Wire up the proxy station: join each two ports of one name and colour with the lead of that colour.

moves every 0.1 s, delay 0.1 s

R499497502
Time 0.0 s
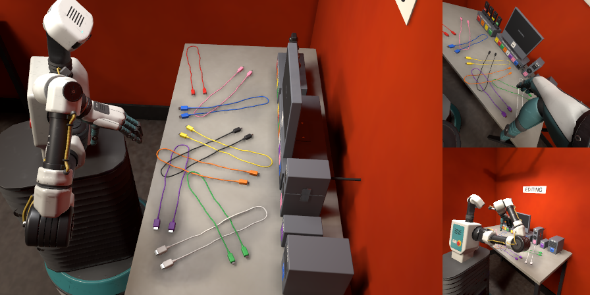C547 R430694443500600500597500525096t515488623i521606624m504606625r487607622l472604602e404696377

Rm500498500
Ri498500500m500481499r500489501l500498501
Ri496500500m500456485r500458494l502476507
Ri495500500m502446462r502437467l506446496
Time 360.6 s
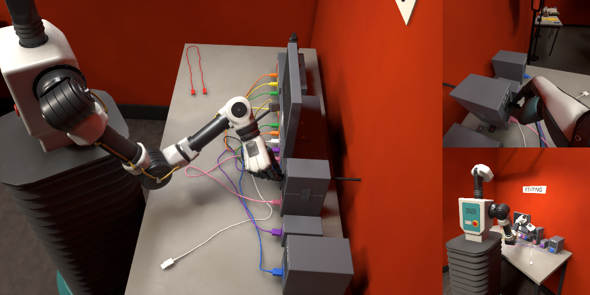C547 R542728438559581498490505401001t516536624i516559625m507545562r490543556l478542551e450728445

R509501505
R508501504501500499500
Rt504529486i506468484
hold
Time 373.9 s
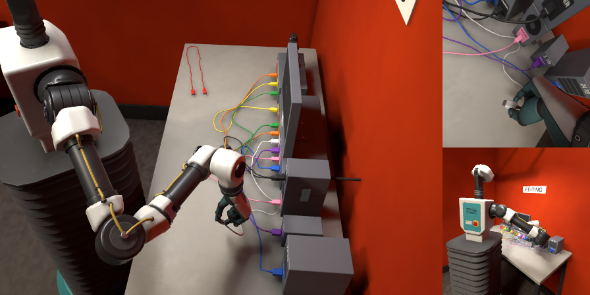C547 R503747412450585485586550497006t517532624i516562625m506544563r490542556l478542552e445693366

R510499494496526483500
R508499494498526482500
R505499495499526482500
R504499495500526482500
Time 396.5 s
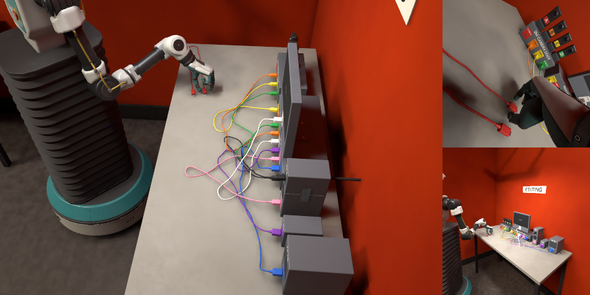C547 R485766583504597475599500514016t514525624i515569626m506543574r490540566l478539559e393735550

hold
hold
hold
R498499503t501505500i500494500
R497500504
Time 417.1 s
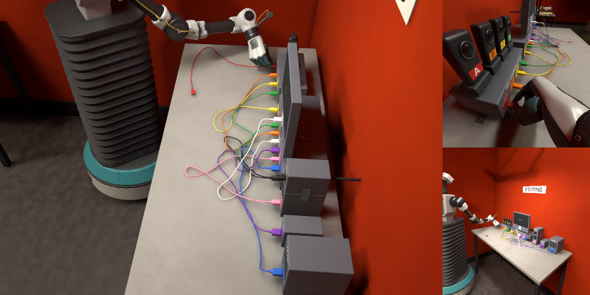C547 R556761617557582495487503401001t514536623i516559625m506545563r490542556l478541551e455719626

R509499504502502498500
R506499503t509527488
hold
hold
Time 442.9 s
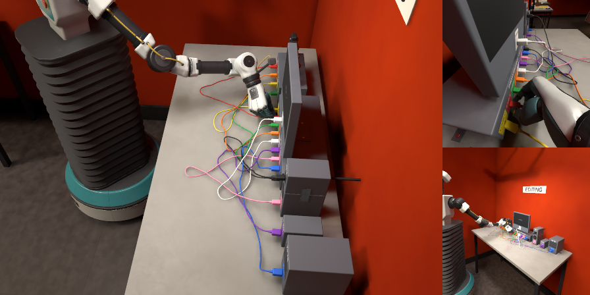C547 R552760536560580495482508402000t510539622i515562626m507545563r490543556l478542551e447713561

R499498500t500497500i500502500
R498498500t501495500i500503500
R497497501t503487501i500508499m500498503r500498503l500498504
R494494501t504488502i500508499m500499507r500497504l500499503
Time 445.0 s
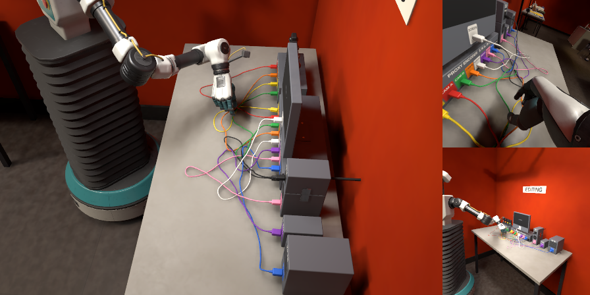C547 R513752537532595496482502402019t515523624i515571625m507543574r490540566l478539559e434693523

R519499507499500497500t501504499i501495499
R528503512499500494500t501503500i500497500
R535504515498500491500t501505499i501495499m500500499r500500499
R540506517497499489500t500500501i499500501m499500500r500500501
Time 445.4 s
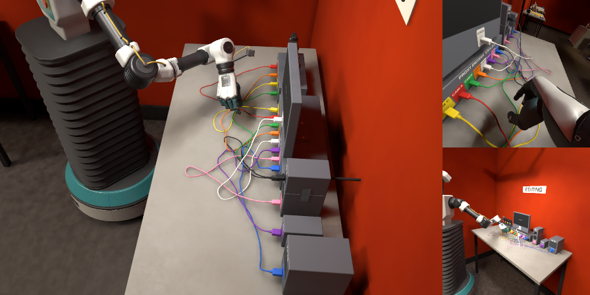C547 R520753538536593495482502402015t515526624i516568625m507543574r490540566l478539559e434705532

R542507518497499488500t500503499i500496499r500500499
R540509516497499489500t499497501i499502501m500500501r500500501
R535510513497499490500t500499500i500501500
R530510508498500492500t500498501
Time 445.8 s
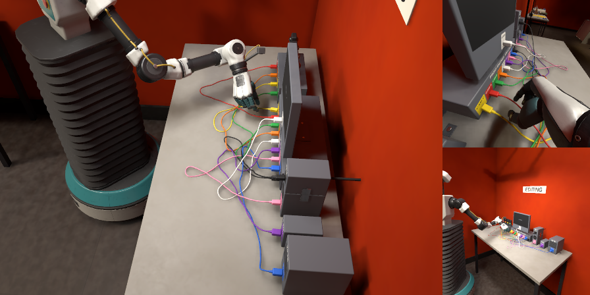C547 R537756545548587492483501401012t515527624i515566625m506543574r490540566l478539559e440716554

R524508503499500494500
R518506500
R511504499
R505501499
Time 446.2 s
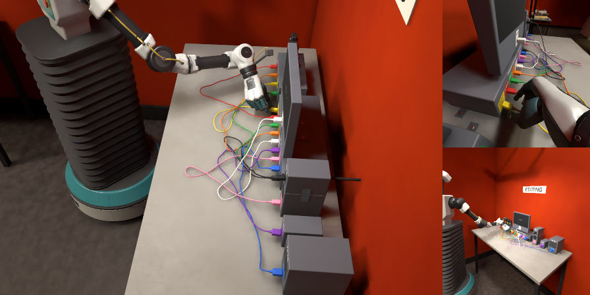C547 R548760547555583491484500401015t515525624i515568625m506543574r490540566l478539559e446716566

hold
hold
hold
hold
hold
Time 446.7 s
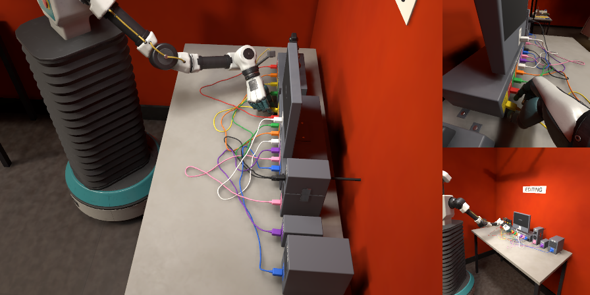C547 R550761547555583491484500401015t515525624i515568625m506543574r490540566l478539559e447715568

R498497500
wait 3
Rt500506500i500496500
hold
Rt500506500i500496500
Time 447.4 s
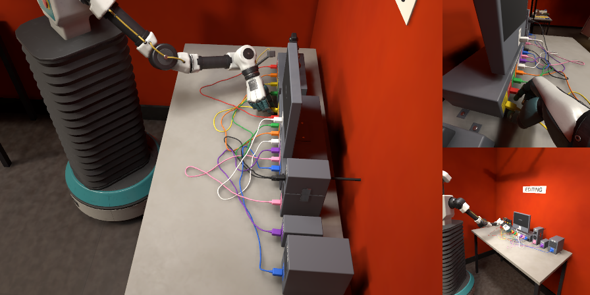C547 R550761547555583491484500401013t515527625i515567625m506543574r490540566l478539559e447715568

Rt500505500i500496500
Rt500499500i500496500
Rt500499500i500495500
Ri500495500
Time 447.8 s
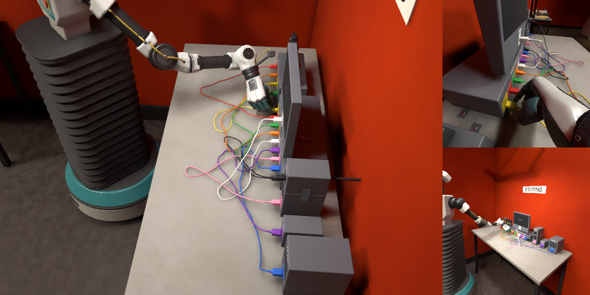C547 R550761547555583491484500401006t515532625i516561625m506543574r490540566l478539559e447715568

Ri500495500
Rt501506499i501496499r500500499
Rt501516495i502487495m500500497r500500497l500500498
Rt502525491i504479490l501500497
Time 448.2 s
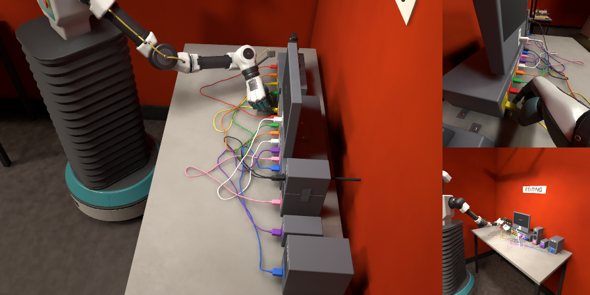C547 R550761546555583491484500401005t515530625i516558626m506543574r490540566l478539559e447715568

Rt503526490i505477489m500500497r500500497
Rt503526490i505476489m500500497r500500497l501501497
Rm500500497r500500497
Rm500500497r500500497l500500498
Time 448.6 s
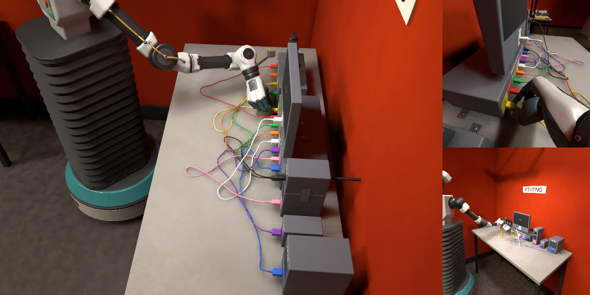C547 R550761546555583491483500401002t515533624i516557625m507544571r490540562l479540556e447715568

Ri505476489m500500497r500500497l500500498
hold
Rm500500497r500501497l500501498
R499498500500499500500
R499498499500497500500m500500497l500501498
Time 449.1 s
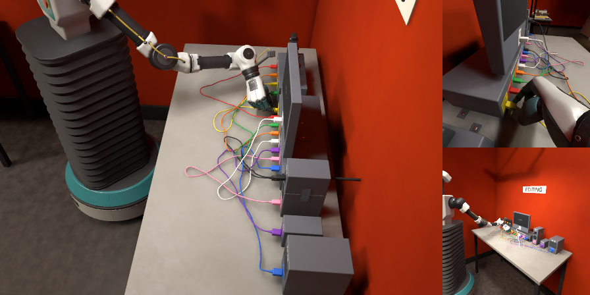C547 R550761547555583491483500401002t515533624i516557625m507544566r490540558l479540553e447715568

R499498498500496500500m500501498r499501499
R500498497500496499500
R501498498501497499500
R502498499501498499500m500500499r500502499
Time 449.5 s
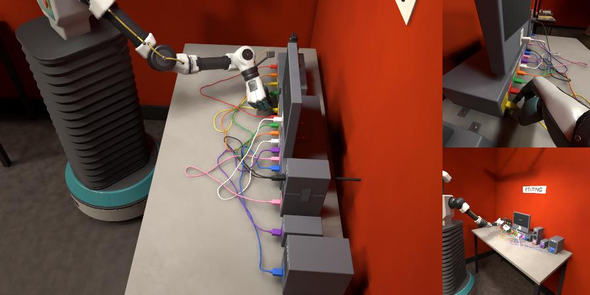C547 R550761546556583493488500401002t514533624i516557625m507545564r490541556l478541551e446715566

R503498500502500498500
hold
R503498501501501499500
hold
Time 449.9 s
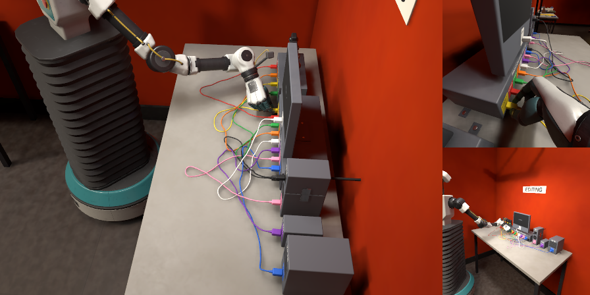C547 R550761546557582495489502401002t513534624i516557625m507545563r490543556l478541551e446715564

hold
R503498501500500499500t508525491
hold
R503498502t508528488i505473486
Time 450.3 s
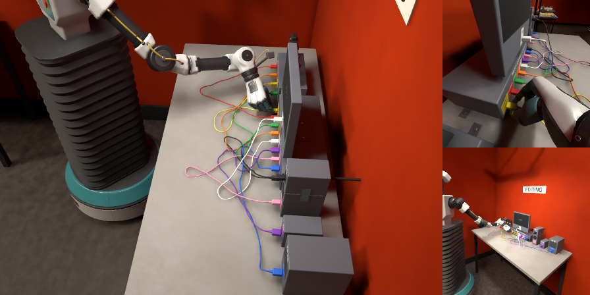C547 R550761545557582495488503401002t512534624i516557625m507545563r490543556l478541551e446715565

R504499502501501499500t509530487i506470485
R505499503502502498500i506470484
R506498503502502498500
R507498503502502498500t510530486
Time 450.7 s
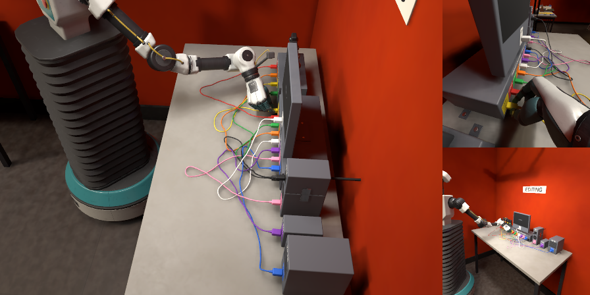C547 R551761545557582495486504401001t512534624i516557625m507545563r490543556l478541551e447715565

hold
hold
R506499502
hold
Rt507530486
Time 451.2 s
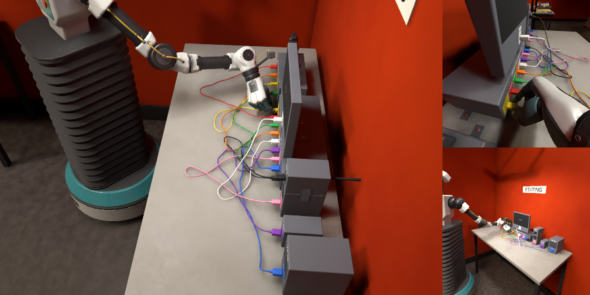C547 R551761546558581495484505401001t512534623i516557625m507545563r490543556l478541551e447714566

R504499503t503516495i503484494
R501498503t501500500i500499500
R499498503t501497500i500502500
R498498503t501496500i500503499
R497497502t502490500i500509499m500500502r500499502l500499501
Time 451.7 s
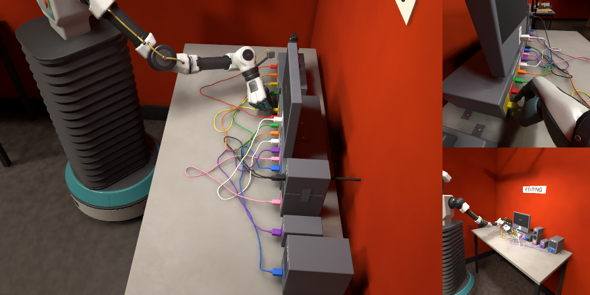C547 R551760546559581495485506401005t512532623i516561626m507545563r490543556l478541551e447715566

R495496502i499511499m500497504r500497503l501497503
R490493501t502494501m500499507r500498506l501498505
R483488501t502498501i500503501m500500506r500499504
R473485501499500500500m499501506
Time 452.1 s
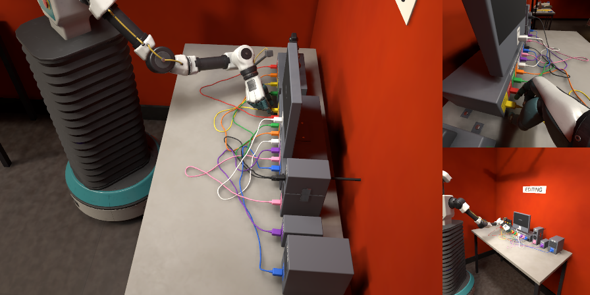C547 R549759547559581496485506401019t514523624i515572625m507543568r490540560l479539555e445716564

R462483501m499500505r500500502l500500502
R453485501498500500500i500499500m500500502
R448489500497500500500m500500501r500500502l500500502
R448494500497500501500r500500502
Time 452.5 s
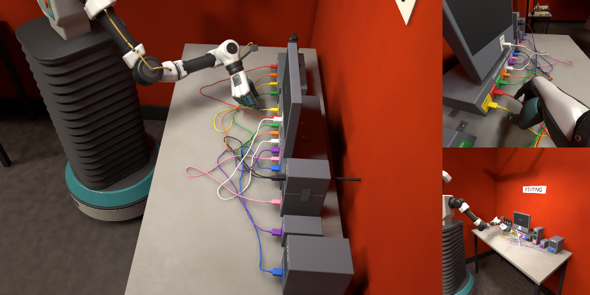C547 R533754547559580494485504401019t515523625i516571626m506543573r490541563l478539557e435717549

R454496500498500501500m500500501r500500502l501500502
R462497500r500500502
R471497499499500500500
R481498500
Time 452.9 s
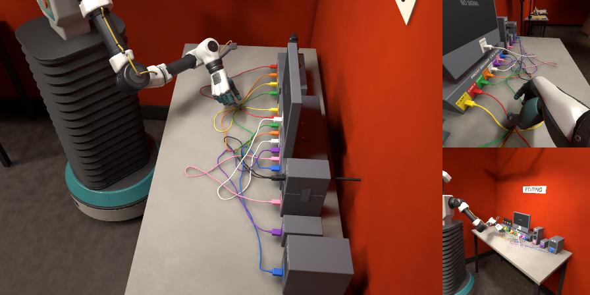C547 R516752547559581492485501401019t515523625i515571626m506543574r490541565l479539559e425714535

hold
R498499501
hold
hold
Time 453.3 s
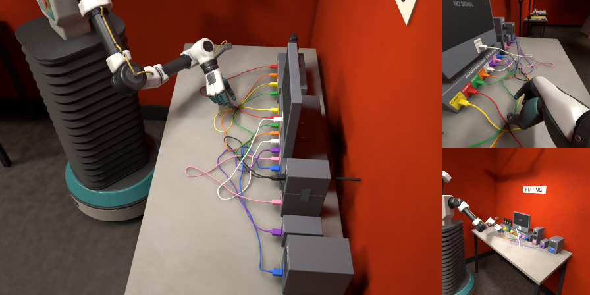C547 R512752547559581491485501401019t515523625i515571626m506543574r490541566l479539559e423712531

hold
R499498501
hold
hold
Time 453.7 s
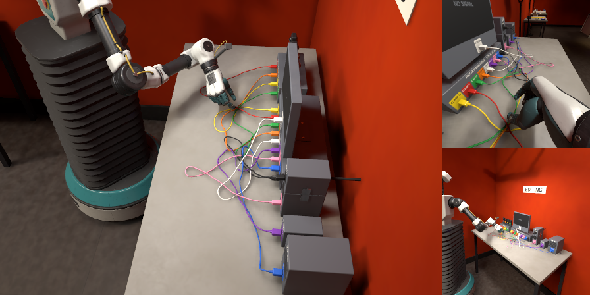C547 R512752547559581491485501401019t515523625i515571626m506543574r490541566l479539559e423712531

hold
hold
hold
hold
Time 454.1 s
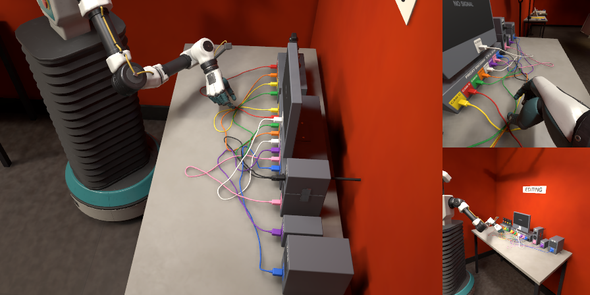C547 R512752547559581491485501401019t515523625i515571626m506543574r490541566l479539559e423712531

done
